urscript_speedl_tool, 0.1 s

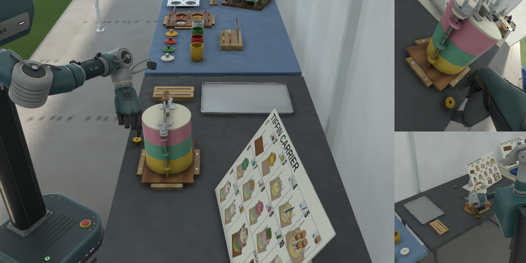R -207 807 1165, 1 100 -1, 31 -1 -95, 26, tips 15 18 124, 15 75 125, 6 43 74, -10 41 66, -22 39 60. Base. Camera 867, -1 58 82, 100 1 0

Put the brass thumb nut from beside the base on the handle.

speedl(in_tool([-0.002, 0.000, 0.062, 0.04, -0.02, 0.05]), a=5)
rq_move(186)
set_thumb([0.000, 0.000, 0.000])
set_index([0.000, 0.000, 0.000])
set_middle([0.000, 0.000, 0.000])
set_ring([0.000, 0.000, 0.000])
set_little([0.000, 0.000, 0.000])
set_base([0.000, 0.000, 0.00])
